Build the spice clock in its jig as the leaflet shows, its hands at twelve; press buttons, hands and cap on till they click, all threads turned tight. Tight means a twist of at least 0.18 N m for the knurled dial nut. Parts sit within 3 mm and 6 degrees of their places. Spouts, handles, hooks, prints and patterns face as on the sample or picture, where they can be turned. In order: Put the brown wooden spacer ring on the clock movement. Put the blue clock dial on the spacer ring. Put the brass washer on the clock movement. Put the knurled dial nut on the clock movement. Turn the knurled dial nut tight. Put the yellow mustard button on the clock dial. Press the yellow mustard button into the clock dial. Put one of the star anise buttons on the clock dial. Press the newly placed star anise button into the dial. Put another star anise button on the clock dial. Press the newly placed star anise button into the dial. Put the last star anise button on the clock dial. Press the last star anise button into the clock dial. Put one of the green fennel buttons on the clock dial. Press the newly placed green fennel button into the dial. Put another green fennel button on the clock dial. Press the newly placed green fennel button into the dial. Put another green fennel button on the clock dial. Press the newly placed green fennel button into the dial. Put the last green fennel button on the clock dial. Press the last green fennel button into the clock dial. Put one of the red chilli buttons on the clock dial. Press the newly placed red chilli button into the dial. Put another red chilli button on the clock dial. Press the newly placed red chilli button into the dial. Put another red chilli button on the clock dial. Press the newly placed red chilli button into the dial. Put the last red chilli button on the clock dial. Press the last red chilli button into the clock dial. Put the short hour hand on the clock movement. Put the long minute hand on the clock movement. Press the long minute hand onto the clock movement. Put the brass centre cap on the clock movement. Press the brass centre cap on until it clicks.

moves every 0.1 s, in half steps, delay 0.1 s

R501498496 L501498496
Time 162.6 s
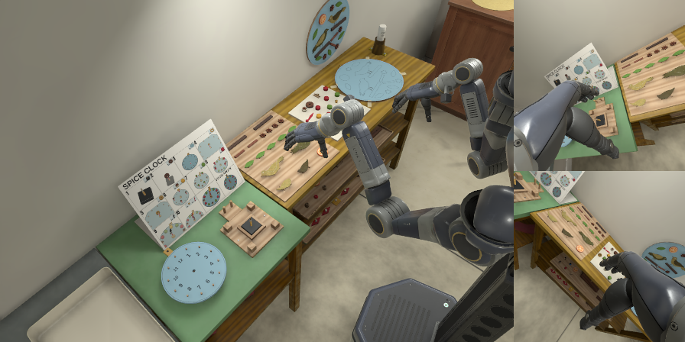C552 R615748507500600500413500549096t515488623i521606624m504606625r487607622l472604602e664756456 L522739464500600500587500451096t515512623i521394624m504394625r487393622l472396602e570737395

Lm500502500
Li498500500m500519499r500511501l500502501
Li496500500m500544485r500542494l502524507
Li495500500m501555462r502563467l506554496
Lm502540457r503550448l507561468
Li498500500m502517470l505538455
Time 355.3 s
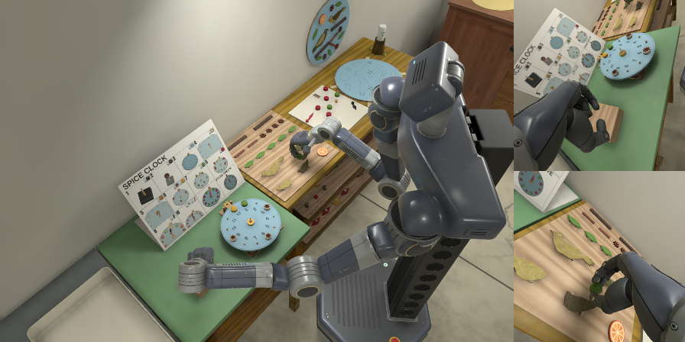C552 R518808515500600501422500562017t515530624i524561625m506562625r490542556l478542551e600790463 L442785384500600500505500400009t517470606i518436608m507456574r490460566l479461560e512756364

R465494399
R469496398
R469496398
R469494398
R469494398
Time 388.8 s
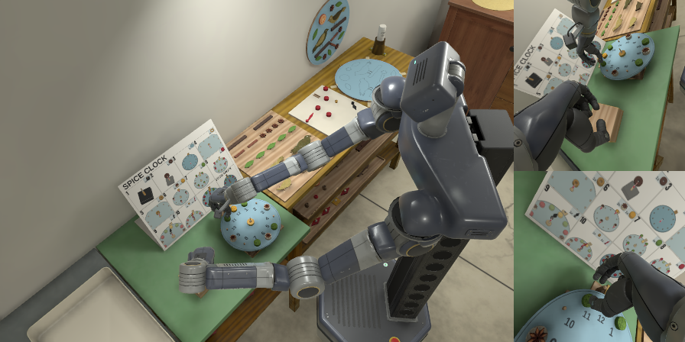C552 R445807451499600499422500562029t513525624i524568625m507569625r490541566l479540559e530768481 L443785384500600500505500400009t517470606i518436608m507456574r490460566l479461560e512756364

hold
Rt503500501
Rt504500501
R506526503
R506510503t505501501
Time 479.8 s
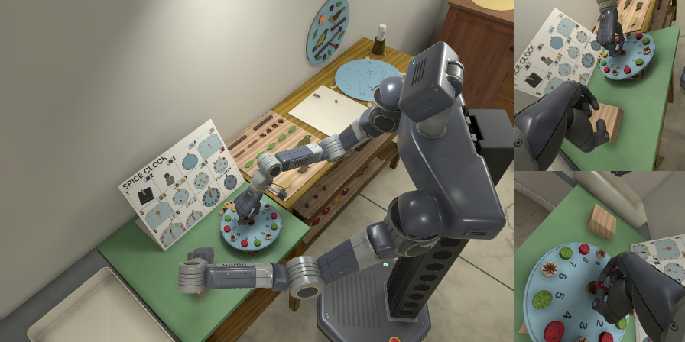C552 R470810444500600499420500440002t515535605i519559608m506546562r490544556l477542550e552782501 L442785384500600500505500400009t517470606i518436608m507456574r490460566l479461560e512756363

Rt500496500i500503500
Rt501492501i499507500m500499505r500499502l500500501
Rt502494501m500499506r500497504l501498503
Rt502498501m500498508r500497507l501498505
Ri500501500m500499507r500499504l501498506
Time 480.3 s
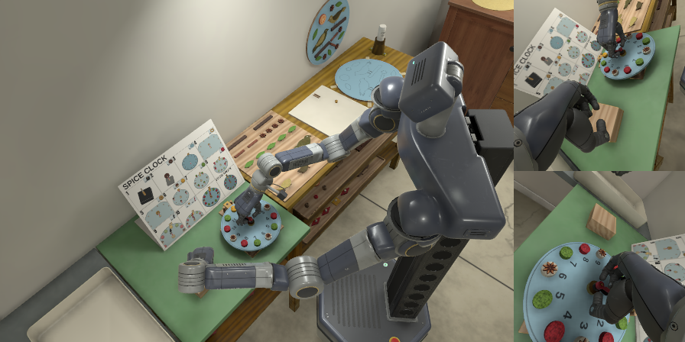C552 R470810444500600499420500440014t516527606i518566608m506544567r490541559l478541553e552782501 L442785384500600500505500400009t517470606i518436608m507456574r490460566l479461560e512756364

Rr500500502
Rm500500503r500500502l501499503
R503496500l501499502
R503484500r500500502
R501474501r500500502l500500501
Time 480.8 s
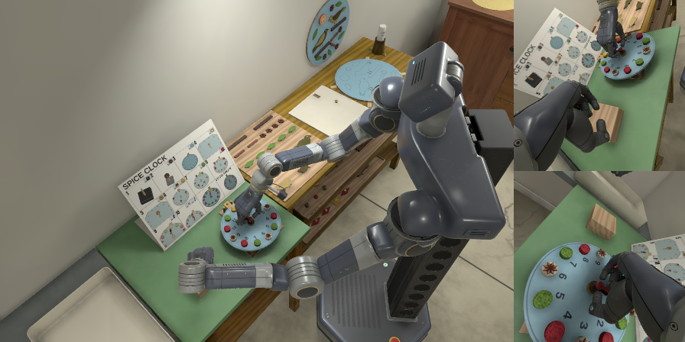C552 R470809444500600499420500440012t517528606i518567608m506543574r490541564l479539559e552782501 L442785384500600500505500400009t517470606i518436608m507456574r490460566l479461560e512756363

R503480500
hold
Rr500500501
Rt501504500i500496500
Rt501505500i501490500
Ri500495500
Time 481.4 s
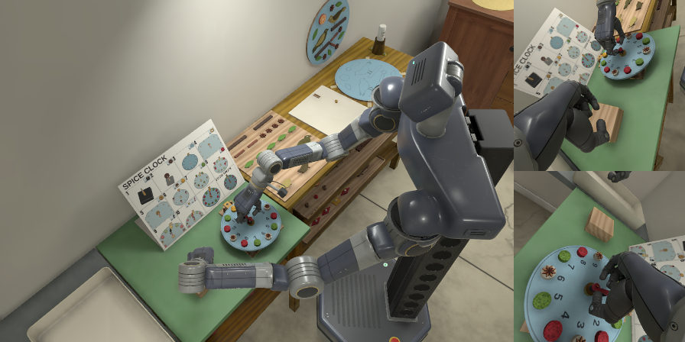C552 R470806444500600499420500440011t517529606i518566608m506543574r490541566l479539560e551781501 L442785384500600500505500400009t517470606i518436608m507456574r490460566l479461560e512756363

Rt500502500i500495500
Ri500497500
Rt500501500
Rt500503500
Rt500501500
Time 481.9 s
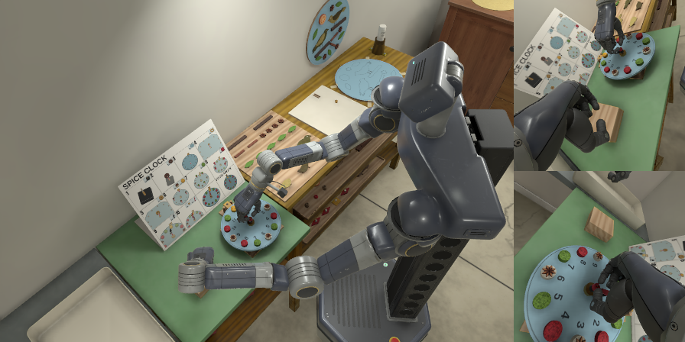C552 R470806444500600499420500440002t518533606i518557608m506543574r490541566l479539560e551781501 L442785384500600500505500400009t517470606i518436608m507456574r490460566l479461560e512756363

Rt500503498i501496498m500500499r500500499l500500499
Rt500502500i500499500m500500501r500499500l501500500
Rt500503499i500497499m499500500
R503502500t501507497i501494497m500500497r500500497l500500498
R503506500t500500501i500502501m500500501r500501500l500500501
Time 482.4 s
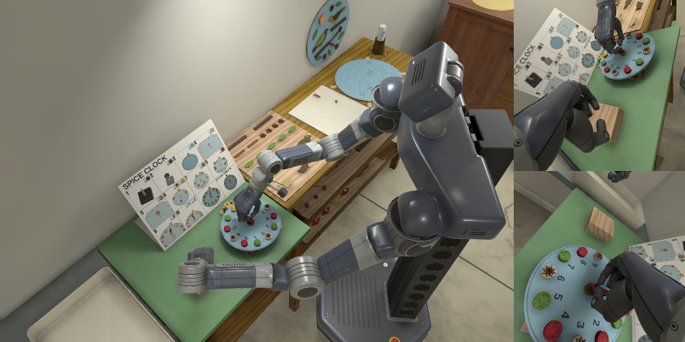C552 R470806444500600499420500440000t518537606i519555607m506543574r490540566l479539559e551781501 L442785384500600500505500400009t517470606i518436608m507456574r490460566l479461560e512756363

R501510501m500500502r500500501l500500501
R501512501m500500502r500500502
Ri499505503
R503510503501498499500i498506504
Ri498507505
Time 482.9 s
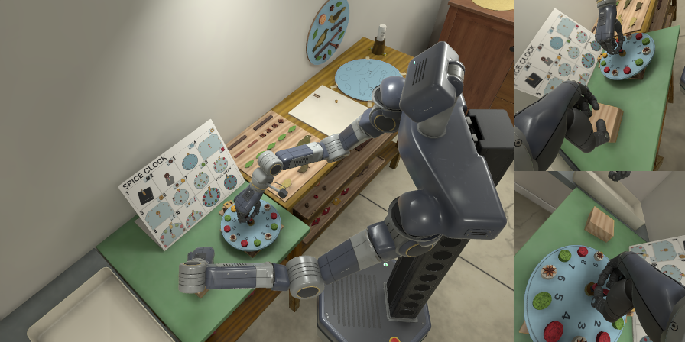C552 R470807443499600499420499440000t518537606i520553604m506543574r490540566l479539560e551781501 L442785384500600500505500400009t517470606i518436608m507456574r490460566l479461560e512756364

Ri498507506
Ri498508506
R501518501i497509507
R501528501t499500500
R503536503i497510508
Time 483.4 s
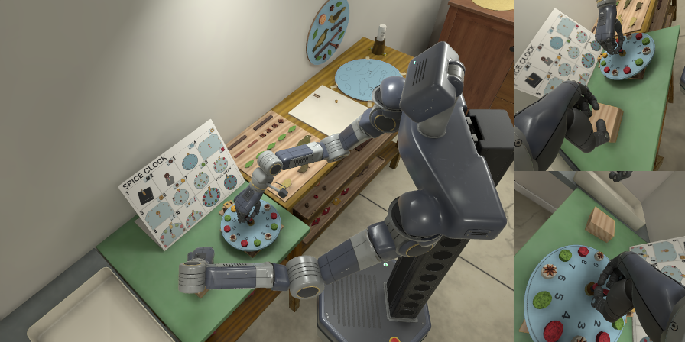C552 R470807443499600499421499439000t518538606i519554604m506543574r490540566l479539560e551781501 L442785384500600500505500400009t517470606i518436608m507456574r490460566l479461560e512756364

R503542503i497511510
R504542501t500499501i498509508
R506542503t501504499i499502504m500500498r500500498l500500498
Rt501508497i500497502m500500497r500500497
Rt502513495i501493501m500500497r500500497l501500497
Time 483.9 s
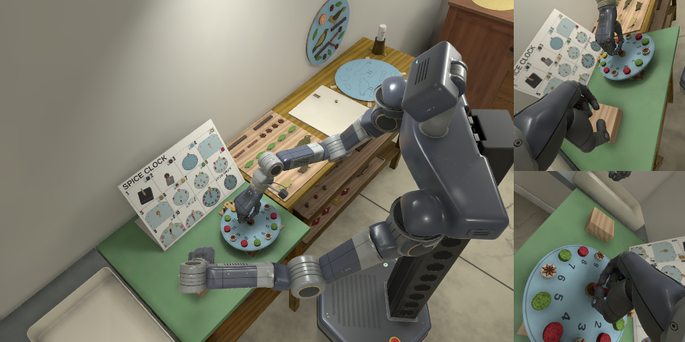C552 R470808443498600498420497439000t517537604i520553601m506543574r490540566l479539559e552782501 L443785384500600500505500400009t517470606i518436608m507456574r490460566l479461560e512756364

R506534503t502513495i501493501m500500497r500500497
R506516503t502511497i500495503m500500497r500500497l501501497
R506498503t501510498i499497503l500500498
R504494501t501504499i499500504m499500500r499500500l501500500
R504496501t500495501i498509504m500500503r500500502l500500502
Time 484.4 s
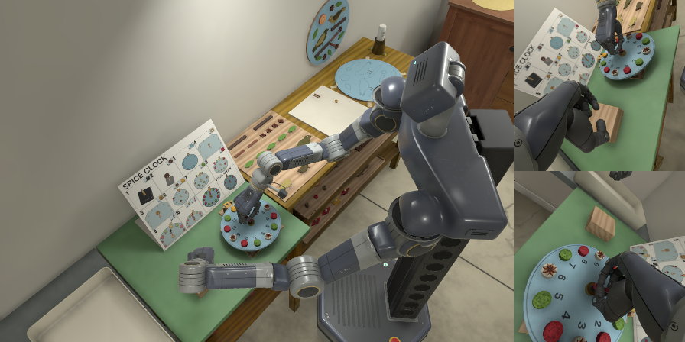C552 R470808444500600499421500439000t517540604i520551602m507543569r490540561l479540555e551781501 L442786384500600500505500400009t517470606i518436608m507456574r490460566l479461560e512756364

Rt500489502i497514504m500500502l500500503
Rt500487504i498515504m500500502r500500502l500500503
R503504500t500492502i499508502m500500502r500500502
R503508500t500503500i500496501m500500503r500500503l500500502
R503508500t500506499i500495500
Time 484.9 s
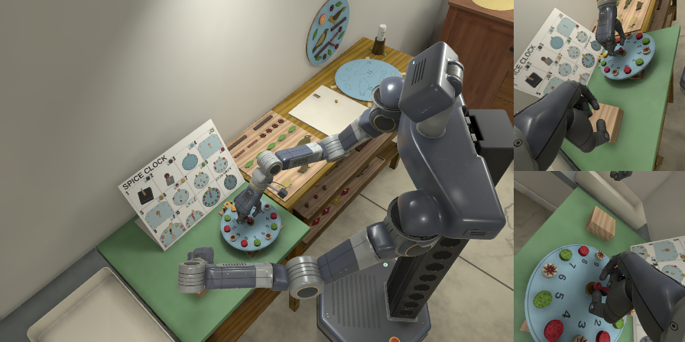C552 R470808444500600500421500439012t518528608i518566608m506543572r490540564l479539559e551781501 L442785384500600500505500400009t517470606i518436608m507456574r490460566l479461560e512756363

Ri500495500
Ri501495500
Ri501495500
Rt500497499i500499499
Rt500500498i500498498m500500499r500500499l500500499
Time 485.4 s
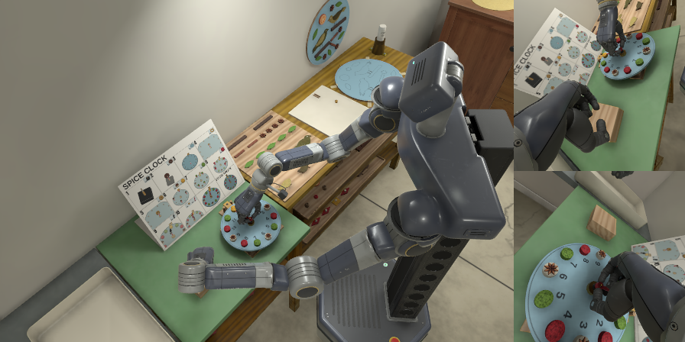C552 R470809443500600500421500439003t518534607i518560609m506543574r490540566l479539560e552782501 L442785384500600500505500400009t517470606i518436608m507456574r490460566l479461560e512756364

Rt501503497i501496497m500500497r500500497l500500497
Ri501495497l501500497
Rm500500497r500500497
Rt500504499i501493497m500500497r500500497l501501497
Rm500500497r500500497
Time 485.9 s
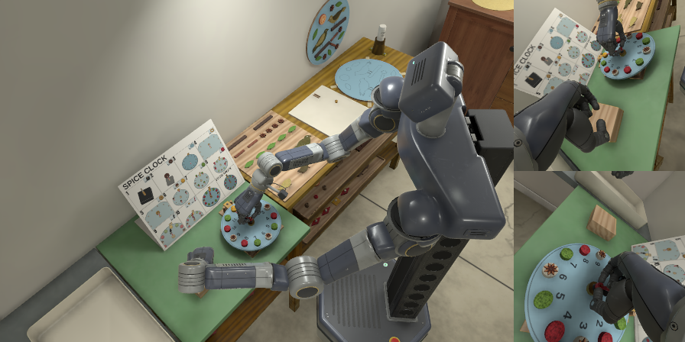C552 R470809444500600500421500439002t518534605i518559607m506543571r490540563l479539557e552782501 L442785384500600500505500400009t517470606i518436608m507456574r490460566l479461560e512756363

Rm500500497r500500497l500500498
R501498501500502500500m500500497r500500497l500500498
R501498501500512500500m500500497l500500498
R503498503500522500500e504502498
R504500501500524500500m500501498r499501498l500501498
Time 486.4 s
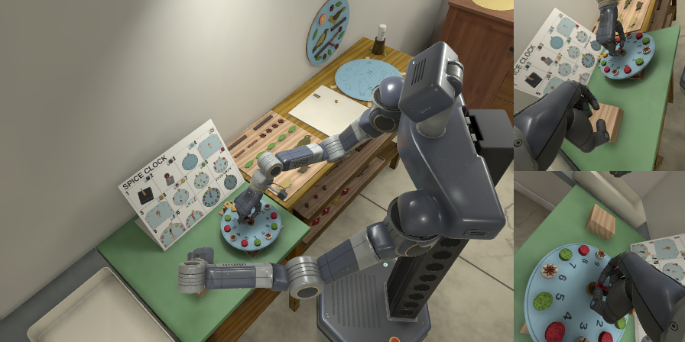C552 R470809444500600500418500442002t518534606i518558608m506543566r491540558l479540553e552782500 L442785384500600500505500400009t517470606i518436608m507456574r490460566l479461560e512756363

R501500501501522501500
R503498500500514500500
Rm500501499r500502499l500501499
hold
R501500501
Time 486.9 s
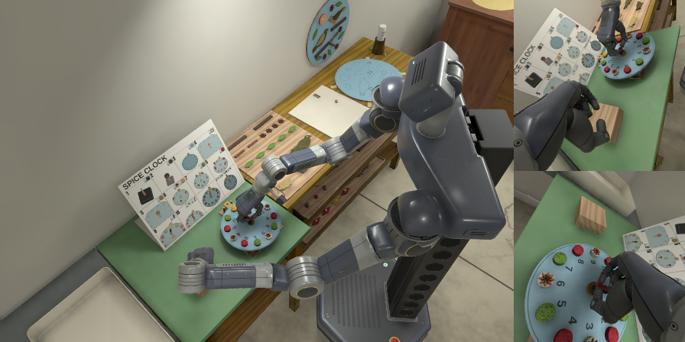C552 R471808444501600500410500456003t518534605i518559608m506545563r490542556l478542551e553783499 L442785384500600500505500400009t517470606i518436608m507456574r490460566l479461560e512756364

Rt500507497i502491495l500500501
Rt501515492i503483489m500500501r500500502
Rt503524484i506476481r500500501
Rt503525483i505475480
Rt503523486i504477483m500500499r500501499l500500499
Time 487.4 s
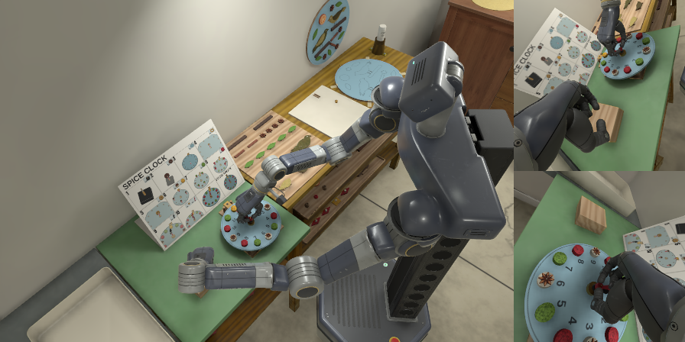C552 R470809444501600500410500456002t517534606i519558608m506545564r490542557l478542552e553783499 L442785384500600500505500400009t517470606i518436608m507456574r490460566l479461560e512756364

R503500500t502519489i504480486m500501497r500501498l500501498
R503502500t502515492i503483489r500501498
Rt502512494i503485491
Rt503514493i503484490
Rt503517491i504482488m500499501l501499501
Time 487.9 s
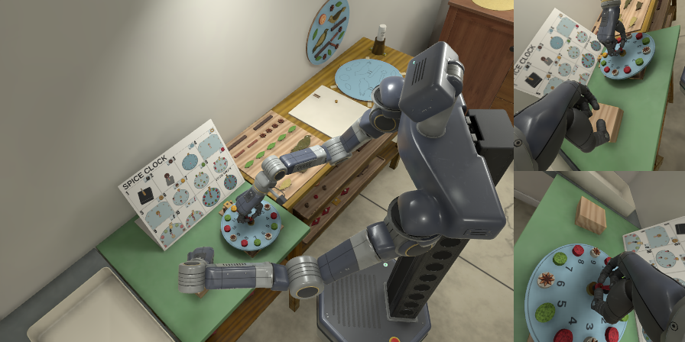C552 R470809444500600500410500456003t517534606i518558609m506546561r490543555l478543550e553783499 L442785384500600500505500400009t517470606i518436608m507456574r490460566l479461560e512756364

R503502503t503520488i505480485
R503502503500502500500t504523485i506477482r499500501
R503502503500508500500t504525483i506475479
R504502501500514500500t504527482i506474478
R503502500500512500500i507474478
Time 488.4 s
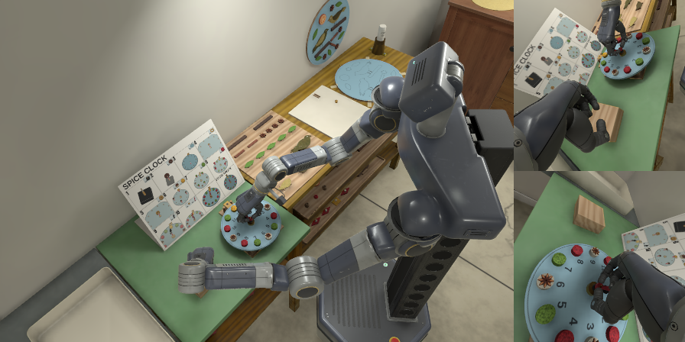C552 R470809444500600500409500459002t517534606i518558609m506545562r490543556l478542551e554783499 L442785384500600500505500400009t517470606i518436608m507456574r490460566l479461560e512756363

Rt504526482
hold
hold
R503502503500502500500
R503504503500504500500
R501510501
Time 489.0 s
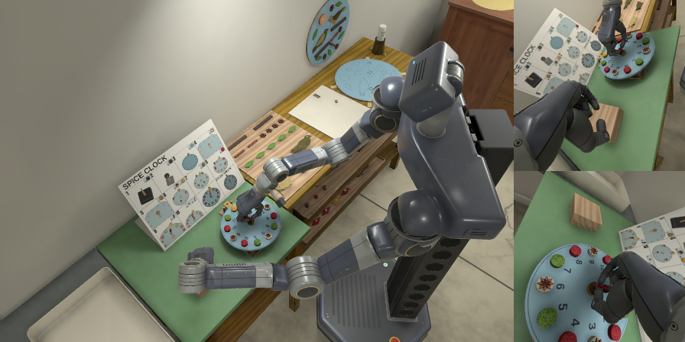C552 R471809444500600499407500463002t517535606i518559609m506545562r489543556l478542551e554783498 L442785384500600500505500400009t517470606i518436608m507456574r490460566l479461560e512756364

R501520501
R503528503
R503532503
R503532503
R501532501i506473480
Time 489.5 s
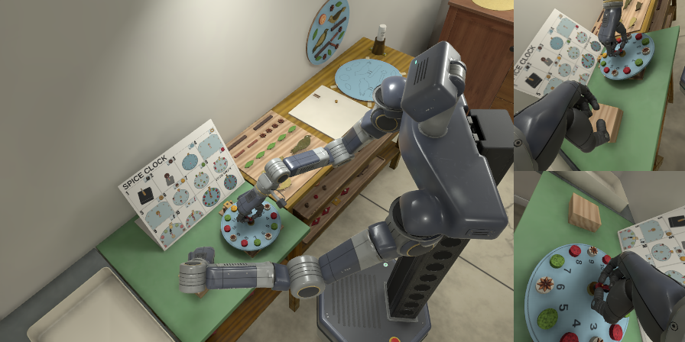C552 R471809444498600499407498464002t517535605i518559608m506545562r489543556l478542551e555784498 L443785384500600500505500400009t517470606i518436608m507456574r490460566l479461560e512756364

hold
hold
R501520501
R503510500t503520489i504478487
R503504500t501507497i501492497
R503500500t500499500i500501500
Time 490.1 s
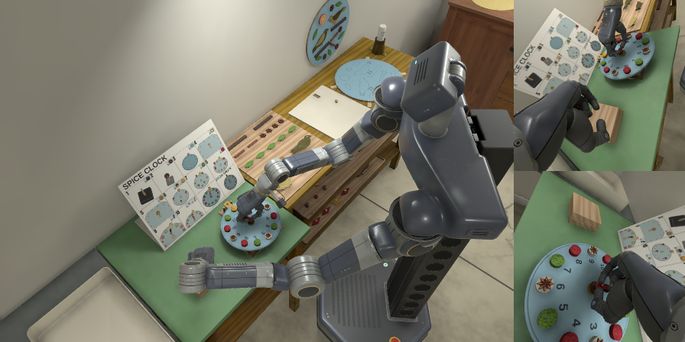C552 R470809444499600499407499465002t517535605i519559608m506545562r489543556l478542551e554784498 L442786384500600500505500400009t517470606i518436608m507456574r490460566l479461560e512756364

Rt500497500i500502499
R504496501t500496500i500504500
R503482503t500496500i500505500
R503468506500502500500t500497500i499504500m500499503r500499502l500499501
R515472525500504500500i499503500m500499506r500500504l501497503
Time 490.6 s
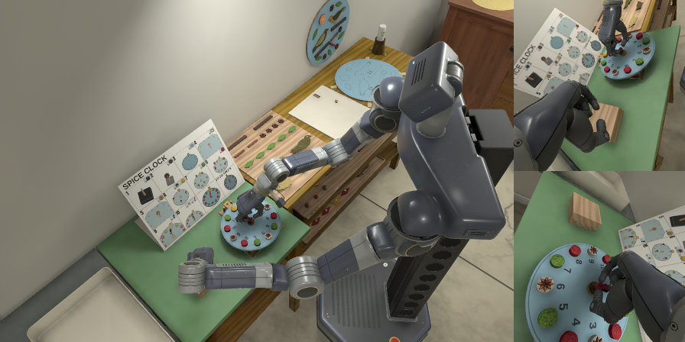C552 R471808444500600499406500465008t517531605i518563608m506545562r489543556l478542551e554784498 L442785384500600500505500400009t517470606i518436608m507456574r490460566l479461560e512756363

R530486550500504500500t500499501r500499504l500499504
R547498573500506500500m500500506l500499503e564524510
R554504588500510500500t500499501m500500506r501497504l500500502
R557506594500514500500m500500505r501498504l500500503
R557506594501516499500m500500503r500499505
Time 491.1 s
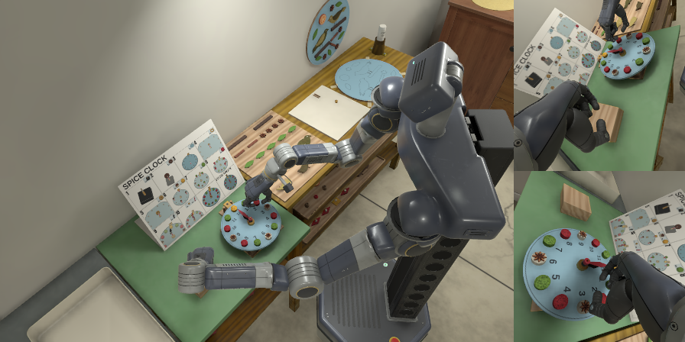C552 R479804459500600499404500470011t517529606i518566608m506544571r490541561l478540555e567788499 L442785384500600500505500400009t517470606i518436608m507456574r490460566l479461560e512756364

R557506594501518499500r500500502l501500502
R558508597501518499500r500500502l501499502
R558508597501518499500l501500501
R557508594501518499500l500500501
R557508594501518499500l500500501
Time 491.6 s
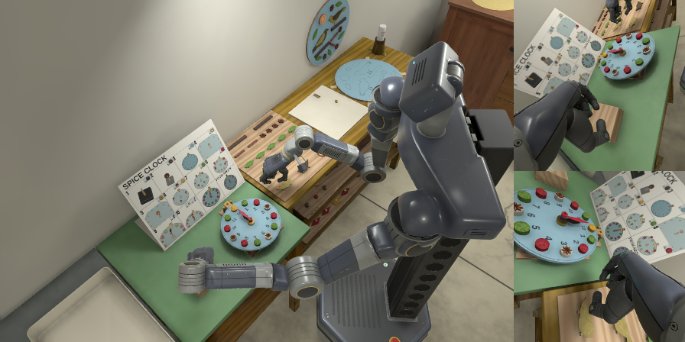C552 R495806485500600499401500487012t517528606i518566608m506544574r490540566l479539559e587793483 L442785384500600500505500400009t517470606i518436608m507456574r490460566l479461560e512756363

R559508595501518499500
R559508595501518499500
R556506595500518500500
R556506595500518500500
R557506594501518499500
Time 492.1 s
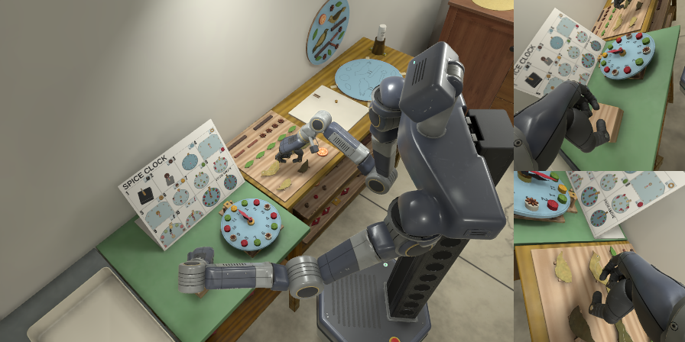C552 R511808511500600499400500504012t517528606i518566608m506544574r490540566l478539560e591793472 L442785384500600500505500400009t517470606i518436608m507456574r490460566l479461560e512756364

R557506594501518499500
R557508594500520500500
R556506595500520500500
R557506594501518499500
R556506593501518499500
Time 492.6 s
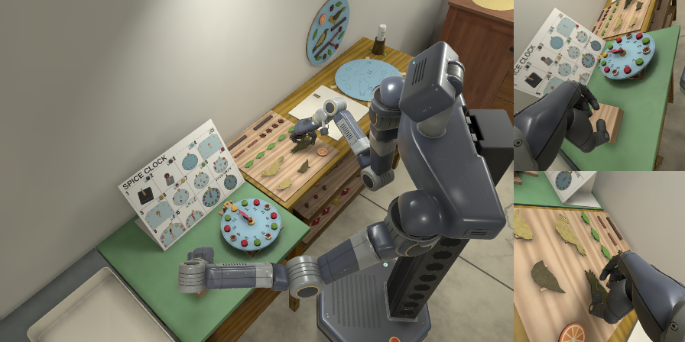C552 R526810537500600499402500522012t517528606i518566608m506544574r490540566l478539560e587793477 L442785384500600500505500400009t517470606i518436608m507456574r490460566l479461560e512756364

R556506593500518500500e502498548
R557506594501518501500
R557506594501518501500
R556506593501518499500
R556506593501518499500
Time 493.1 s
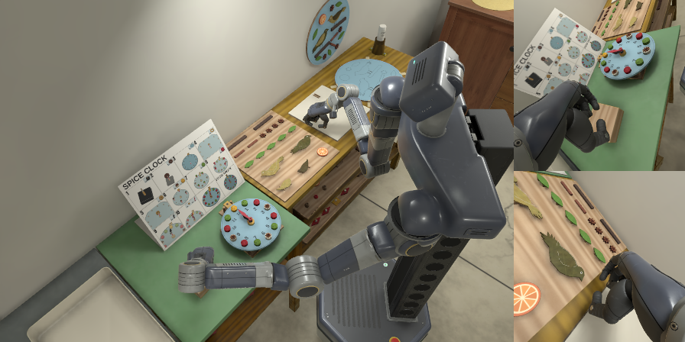C552 R542812563499600499408500538012t517528606i518566608m506544574r490540566l478539560e587792490 L442785384500600500505500400009t517470606i518436608m507456574r490460566l479461560e512756364

R556506593500520500500
R557506594500520500500
R557506594501518499500
R556504593503516500500e517474562
R556504590503514500500e519468562
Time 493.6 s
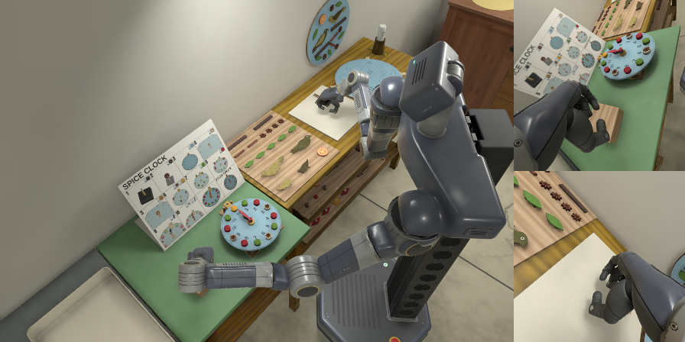C552 R557814590500600499416501554012t517528606i518566608m506544574r490540566l478539560e589787507 L442785384500600500505500400009t517470606i518436608m507456574r490460566l479461560e512756364

R554504586503512500500
R545504572501508499500
R533502552500506500500
R517500526
hold
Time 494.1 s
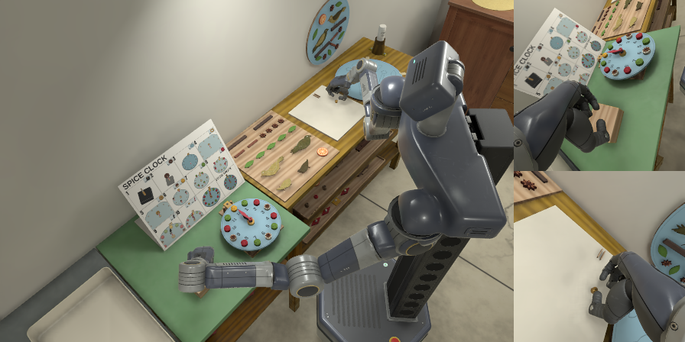C552 R570816611500600499422501562012t517528606i518566608m506544574r490540566l478539560e593778523 L442785385500600500505500400009t517470606i518436608m507456574r490460566l479461560e512756364

hold
hold
R501498499
hold
R501506499
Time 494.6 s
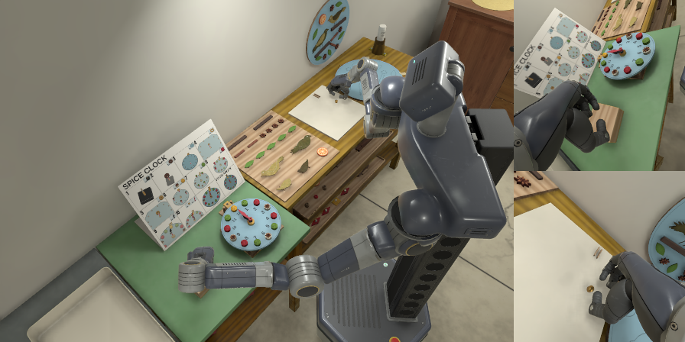C552 R571816612500600499422500562012t517528606i518566608m506544574r490540566l478539560e594778524 L442785384500600500505500400009t517470606i518436608m507456574r490460566l479461560e512756364

R501520496503500500500
R501528496
R501528499
R501522499
R501512499
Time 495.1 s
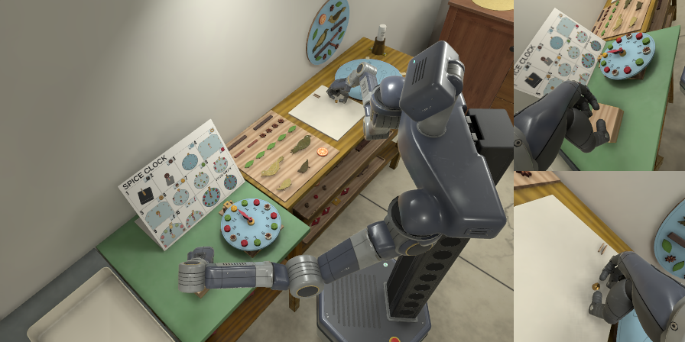C552 R571822612500600500422500562012t517528606i518566608m506544574r490540566l478539560e593779522 L442785384500600500505500400009t517470606i518436608m507456574r490460566l479461560e512756364

hold
hold
Rt500504500i500496500
Rt500505500i500495500
Ri500495500
Ri501495500
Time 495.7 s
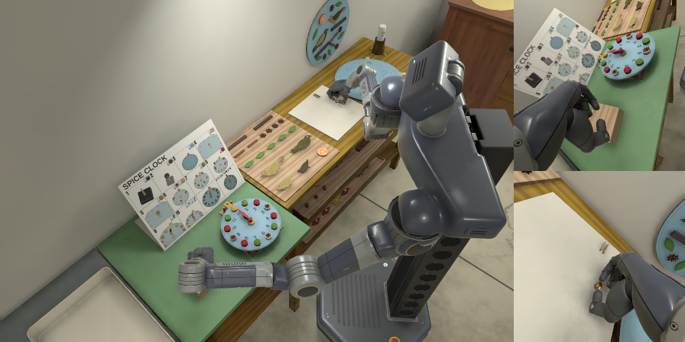C552 R571823612500600500422500562007t517531606i518563608m506544574r490540566l478539560e593779522 L442785384500600500505500400009t517470606i518436608m507456574r490460566l479461560e512756364

Rt500501500i500495500
Rt500502500i500495500
Rt500499499i500499499
Rt501501498i501498498m500500499r500501499l500500499
Rt501504497i501496497m500500497r500500497l501500497
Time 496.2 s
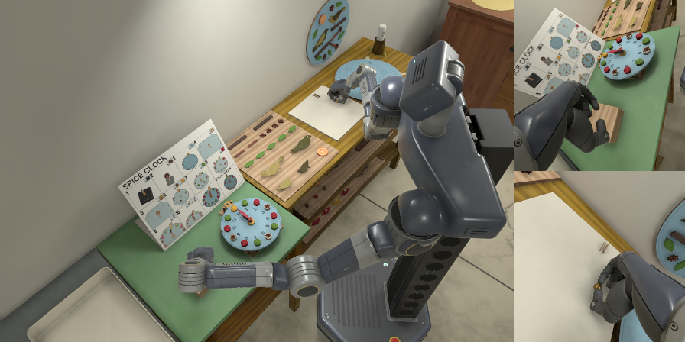C552 R571823612500600500422500562003t517533607i518558608m506544574r490540566l478539560e593779522 L442785384500600500505500400009t517470606i518436608m507456574r490460566l479461560e512756364

hold
R500496494t500505498i500495498m500500497r500500497l501501497
R491486478i501494498m500500497r500500497l501500497
R477478457m500500497r500500497l500500498
R463478433t500505498m500500497r500500497l500500498
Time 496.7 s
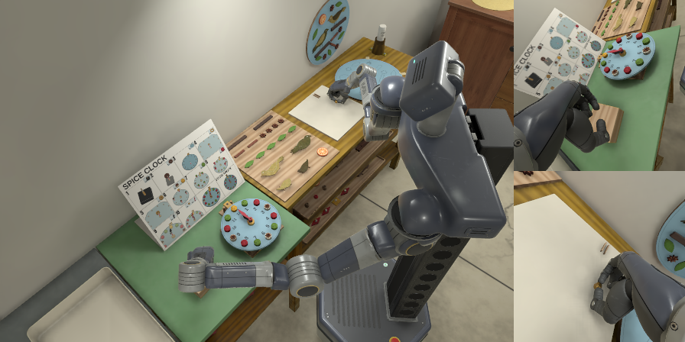C552 R570822610500600500422500562001t518534605i518557608m507544570r490540562l479540556e593780520 L442785385500600500505500400009t517470606i518436608m507456574r490460566l479461560e512756364

R454482417t501506498i501493497m500500497r500500497l500500498
R450486410m500500497l500501498
R448490409m500500497r499501498l500501498
R448490409
R448490411t500507497i501493496m500501498r500501498l500501499
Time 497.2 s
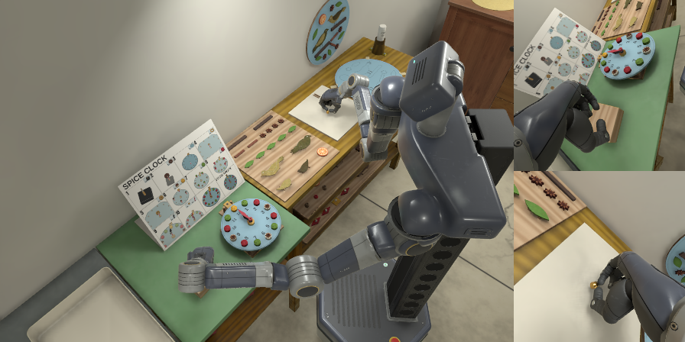C552 R557818589500600501422500563000t518535606i519555608m507544565r490540558l479540552e588789502 L442785384500600500505500400009t517470606i518436608m507456574r490460566l479461560e512756364

R450490410
R450490410
R450490410r499502499
R448490411
R448490411
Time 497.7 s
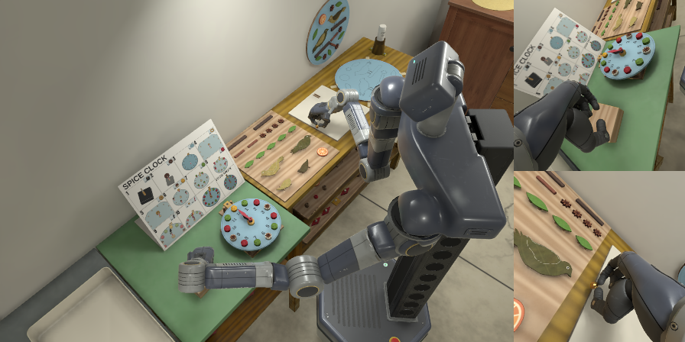C552 R542815564500600501422500563000t517535606i519555608m507545563r490541556l478541551e587793482 L442785384500600500505500400009t517470606i518436608m507456574r490460566l479461560e512756364

R450490410
R450490410
R448490411
R448492411e516494463
R450492410e514494470
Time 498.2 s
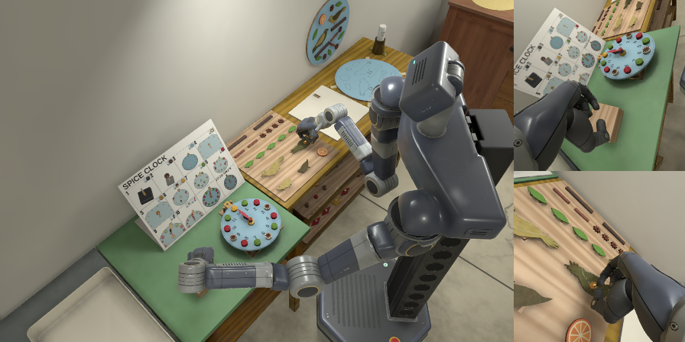C552 R527813539500600501422500563000t517535606i519555608m507545563r490543556l478541551e590792467 L442785384500600500505500400009t517470606i518436608m507456574r490460566l479461560e512756364

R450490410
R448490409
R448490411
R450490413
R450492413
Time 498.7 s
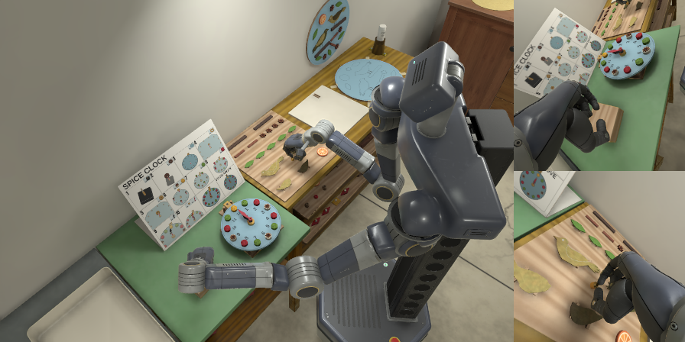C552 R512810514500600501422500562000t517535606i519555608m507545563r490543556l478541551e595791463 L442785384500600500505500400009t517470606i518436608m507456574r490460566l479461560e512756364

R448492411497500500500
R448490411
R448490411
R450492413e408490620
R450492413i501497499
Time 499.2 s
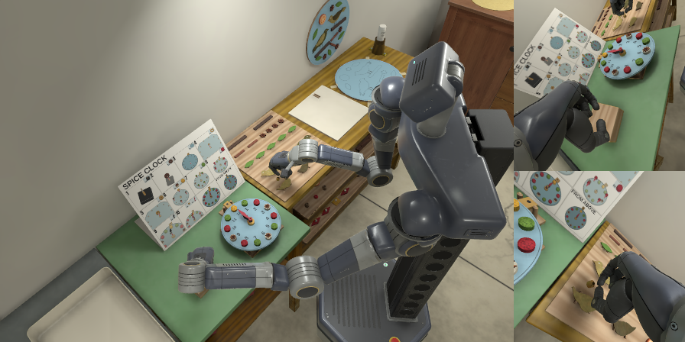C552 R498808489500600501422500562000t518539605i519551606m507545563r490543556l478541551e587793484 L442785384500600500505500400009t517470606i518436608m507456574r490460566l479461560e512756364

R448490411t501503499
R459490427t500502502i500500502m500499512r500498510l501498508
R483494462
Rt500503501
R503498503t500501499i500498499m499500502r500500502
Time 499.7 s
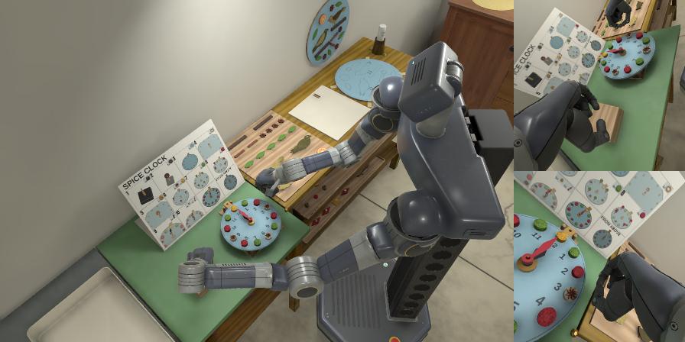C552 R486806470501600501422500562000t518540606i520552608m507543572r490540564l479539557e563787498 L442786384500600500505500400009t517470606i518436608m507456574r490460566l479461560e512756364

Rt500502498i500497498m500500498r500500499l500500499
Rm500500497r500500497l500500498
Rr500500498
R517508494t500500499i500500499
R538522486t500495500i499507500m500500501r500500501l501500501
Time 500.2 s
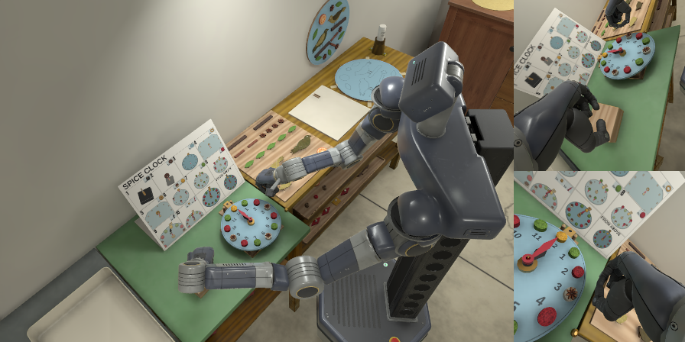C552 R486806470500600500422500562000t517540606i519551607m507544572r490540563l479539557e563787498 L442785384500600500505500400009t517470606i518436608m507456574r490460566l479461560e512756363

R557534479t500490502i498513501m500500502r500500502l500500502
R570542475t500490501i498513501
R564540475m500500502r500500502
R549530480
R529518489
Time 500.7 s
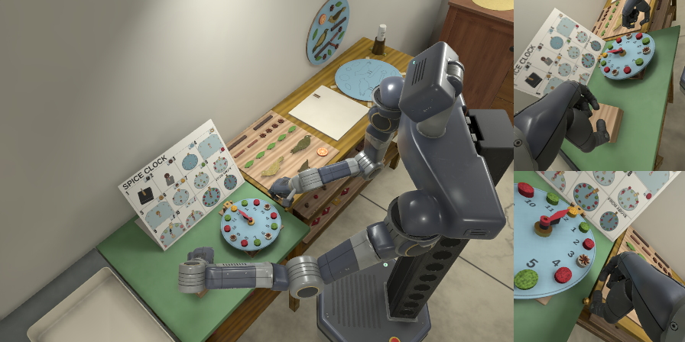C552 R500815464500600500422500562010t517529607i517565608m507544574r490540566l478539559e584793487 L442785384500600500505500400009t517470606i518436608m507456574r490460566l479461560e512756364

R513506495
R504500501
hold
hold
R503510503
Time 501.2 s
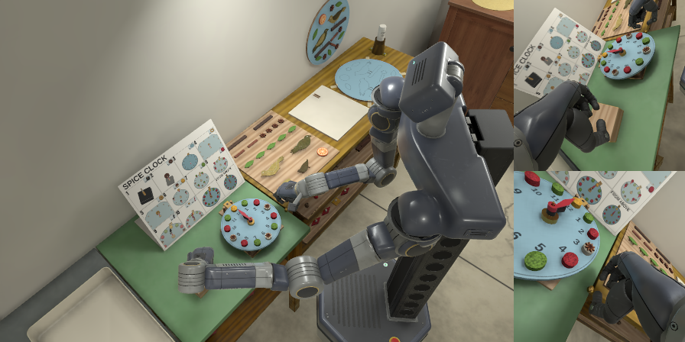C552 R504817463500600500422500562011t517529607i517566608m507544575r490540566l478539559e591793480 L442786384500600500505500400009t517470606i518436608m507456574r490460566l479461560e512756364

R503526503
R504534501501502501500
R504532501
R501522501
R501510501
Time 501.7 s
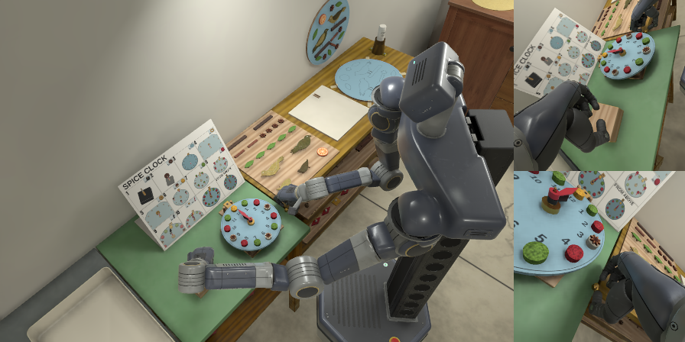C552 R504824463500600500422500563011t517529607i517566608m507544575r490540566l478539559e596792475 L442785384500600500505500400009t517470606i518436608m507456574r490460566l479461560e512756364

Re505498491
hold
R503500500
Rt500502500i500498500
R501500501t501505500i501495500
